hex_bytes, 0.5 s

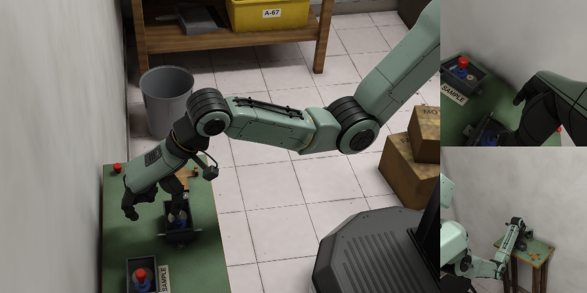R -135 878 718, 2 100 -1, -99 2 -15, 41, tips 19 14 148, 19 97 150, 8 52 89, -13 49 80. Base. Camera 932, 0 69 72, 100 0 0

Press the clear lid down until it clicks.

8067FF752800800800C5A7F7879802800777800800800800800800800800800800
